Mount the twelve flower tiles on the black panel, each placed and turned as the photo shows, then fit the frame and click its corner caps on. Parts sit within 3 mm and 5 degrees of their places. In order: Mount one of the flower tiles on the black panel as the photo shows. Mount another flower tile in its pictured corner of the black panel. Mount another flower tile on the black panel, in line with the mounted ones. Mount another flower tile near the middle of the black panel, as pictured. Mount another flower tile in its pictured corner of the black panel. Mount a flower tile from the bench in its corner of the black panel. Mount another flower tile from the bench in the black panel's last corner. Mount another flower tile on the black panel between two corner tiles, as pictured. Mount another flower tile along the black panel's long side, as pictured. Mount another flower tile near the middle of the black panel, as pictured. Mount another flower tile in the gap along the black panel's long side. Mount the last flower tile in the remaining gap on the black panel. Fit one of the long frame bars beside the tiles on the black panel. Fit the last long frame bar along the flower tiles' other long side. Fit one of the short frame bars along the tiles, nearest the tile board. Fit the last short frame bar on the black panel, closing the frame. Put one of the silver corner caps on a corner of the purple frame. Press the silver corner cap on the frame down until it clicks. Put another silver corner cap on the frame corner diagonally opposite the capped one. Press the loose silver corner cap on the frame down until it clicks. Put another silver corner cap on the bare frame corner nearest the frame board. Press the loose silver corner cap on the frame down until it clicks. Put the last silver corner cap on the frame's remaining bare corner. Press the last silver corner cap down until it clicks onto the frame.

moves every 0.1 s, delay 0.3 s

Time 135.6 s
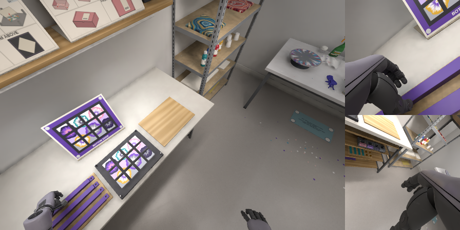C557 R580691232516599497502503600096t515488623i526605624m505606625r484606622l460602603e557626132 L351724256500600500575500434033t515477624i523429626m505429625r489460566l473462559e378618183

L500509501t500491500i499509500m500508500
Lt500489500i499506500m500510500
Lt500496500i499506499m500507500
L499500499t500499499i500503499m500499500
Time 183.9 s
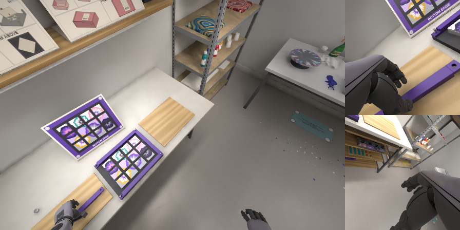C557 R580691232516599497502503600096t515488623i526605624m505606625r484606622l460602603e557626132 L378720247500600500575500434034t515478624i523429625m505429625r489460566l473462559e391620168

L498521499
L499517499t500498500i500502500m500502500
L500512500t500495500i500505500m500505500
L500509500t500491500i499508500m500508500
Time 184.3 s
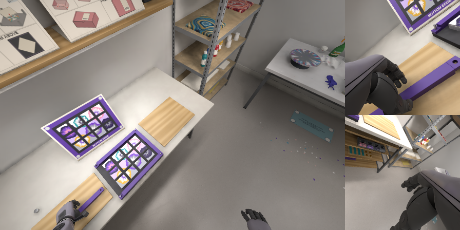C557 R580691232516599497502503600096t515488623i526605624m505606625r484606622l460602603e557626132 L377726247500600500576500435034t515478624i523429625m505429625r489460566l473462559e394624170

Lt500489500i499510500m500510500
L500501500t500496499i500502499m500502499
Lt502484495i500506498m500506497r500500498l500500499
Lt503472489i499512495m500511494r500500497l500500497
